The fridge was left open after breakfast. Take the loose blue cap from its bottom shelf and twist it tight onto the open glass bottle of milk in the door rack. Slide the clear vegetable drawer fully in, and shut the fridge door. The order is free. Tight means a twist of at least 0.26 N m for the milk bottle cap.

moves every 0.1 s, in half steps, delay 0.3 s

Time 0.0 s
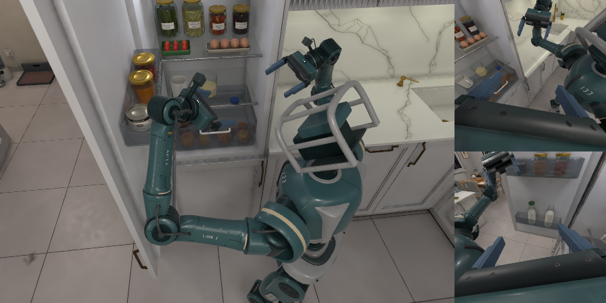C546 R542644466415538463454482587110e605690517 L496635421558548566559530426110e459673348

hold
R495506502503500499500 L508498501501500498500
R485516505506502496500 L518496504500502496500
R470532512512502491500 L537490509502504490500
R458548521519502488500 L558484515502506482500
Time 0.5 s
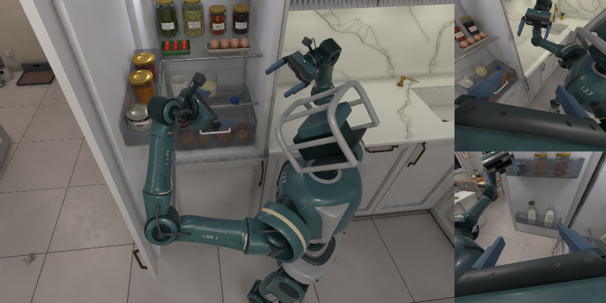C546 R542645466415539463454481587110e605690517 L496634421558548566560530426110e459673348

R453560530526504486500 L580478521505508476500
R452566538531504484500 L593472530507508469500
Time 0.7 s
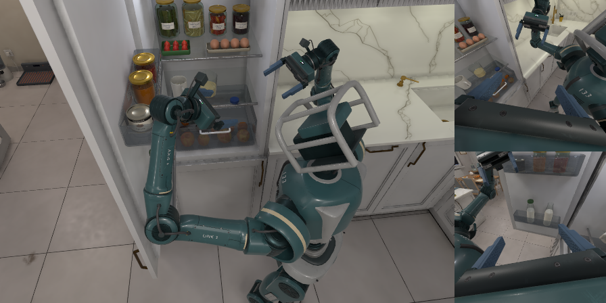C546 R539648468416543466454479586110e604690517 L500633422560546565560529425110e459673349

R456566545532502482500 L597470538511506466500
R462564550532500482500 L591470542511504464500
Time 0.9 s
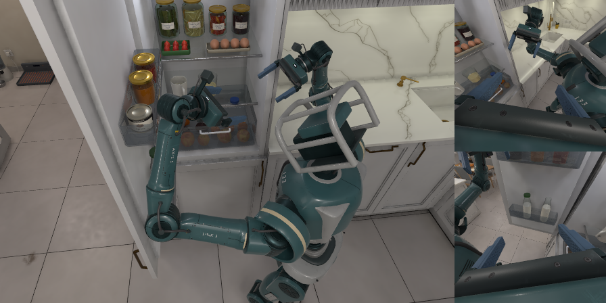C546 R533654470418550471454473584110e603691517 L508631424566539564560525424110e459673352

R468560552533500485500 L576472549514500462500
R472558554533498485500 L559474554516496463500
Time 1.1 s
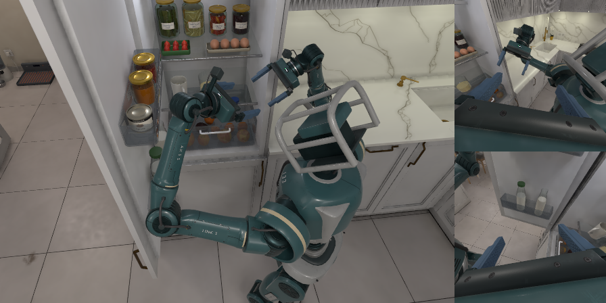C546 R527663477423560480451465580110e601692517 L521627429573525564561519423110e459674356

R476556555532498482500 L541478556518494464500
R479554556532498482500 L523482560519492465500
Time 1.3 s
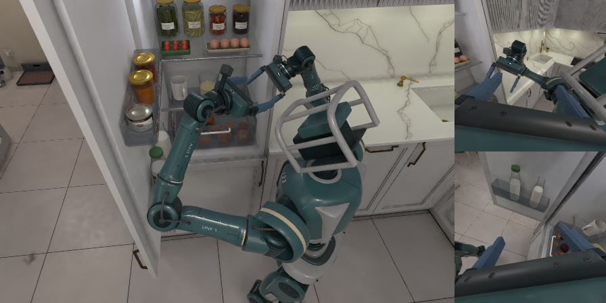C546 R524670482426567488449457575110e601693517 L529624435575512565564514424110e460675360

R483550558534496483500e508498501 L505486562519490466500
R486548561534494483500e519488501 L490488562520488469500
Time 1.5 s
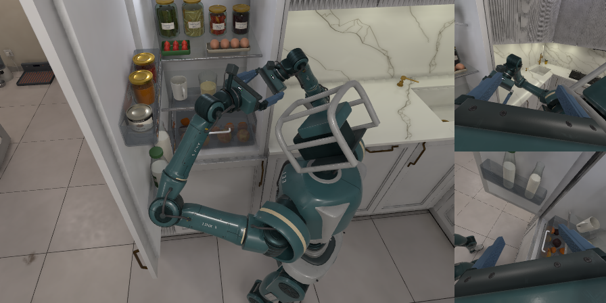C546 R522674487430571493446454570110e600694517 L533622440574501567566511426110e460676363

R490546562532494482500 L475492563520486469500
R490546562532494482500 L463496565520486469500
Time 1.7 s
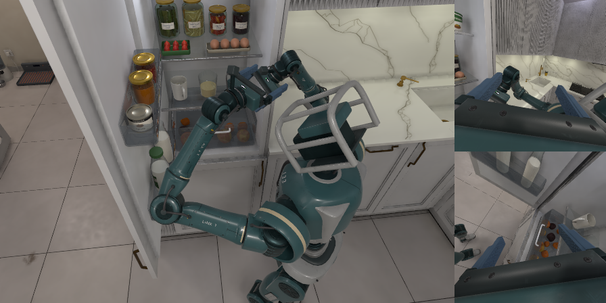C546 R520680493435576501441449563110e600694517 L533620446571487569570508429110e460679366

R490546562530494481500 L450506571519484471500
R491544559530494481500 L441518579519480473500
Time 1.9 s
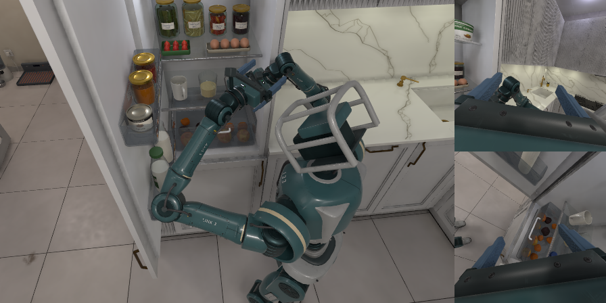C546 R519685500440580509436446555110e602693517 L531619453566474571574505433110e460681368

R492542557530492481500 L437536579513480475500
R491538552530492481500 L436550575508478479500
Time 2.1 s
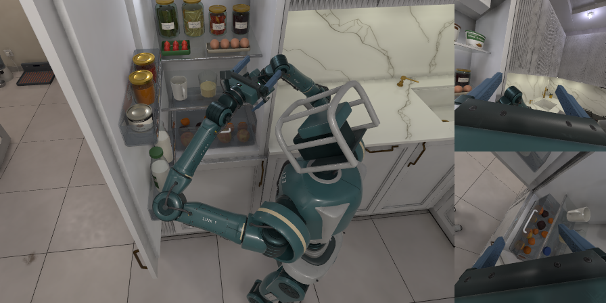C546 R518690506445582517431444547110e602693517 L526620461558462572578502438110e460684370

R492538550531492479500 L435564572503476486500
R493536549531492479462 L433572565499474491500
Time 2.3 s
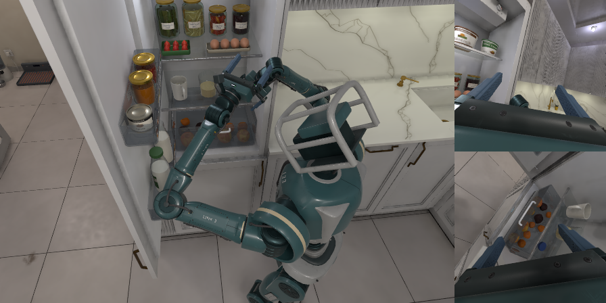C546 R517695513451583525426445538110e602694517 L519623469549453574582497444110e460685372

R494534547531490479500 L439584561494474493500
R493532542529490479500 L441588555492470497500
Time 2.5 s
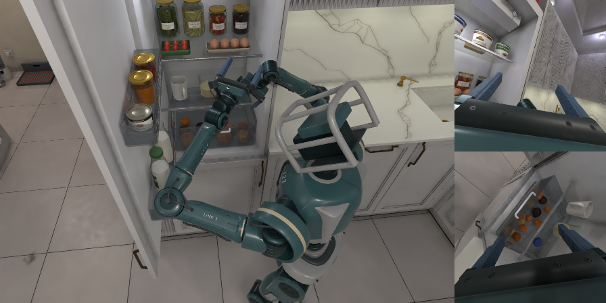C546 R516699518456583533421447529110e601694517 L513630477540449577587494451110e460683371

R494530538528490481500 L443590550492468499500
R494528534528490481500 L444594543492468499500
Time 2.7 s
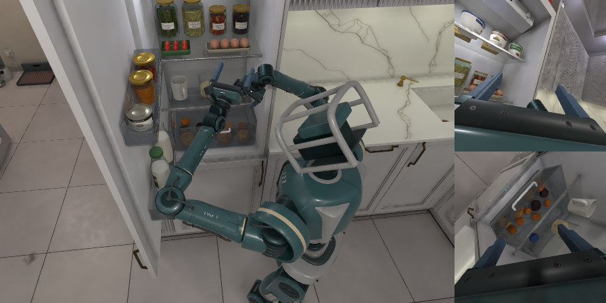C546 R515703523461582542416450520098e600694517 L506639483531450581591490459110e461684372

R495526530527490478500 L444596537490466498500
R495522524527488478500 L443598532487464500500e505502515
